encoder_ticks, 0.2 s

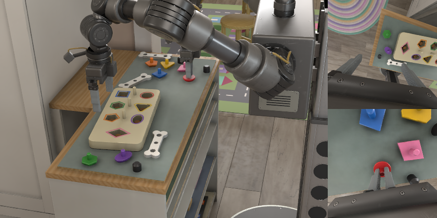R joints 109 43 -120 132 -69 0 -3, 402 -288 37, 0 0 -100, -4 -100 0, 13. L joints 137 31 -133 92 -75 38 141, 540 330 259, 0 0 -100, 0 -100 0, 110. Torso joints 640. Base. Camera 44 1634 1024, 20 -84 -51, -98 -22 -4
3290,2541,686,3548,1265,2046,2013,13,3607,2402,539,3097,1199,2484,3656,110,640,0,0,2048

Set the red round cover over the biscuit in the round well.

3322,2538,701,3556,1252,2084,2027,7,3608,2403,539,3099,1199,2483,3656,110,640,0,0,2048
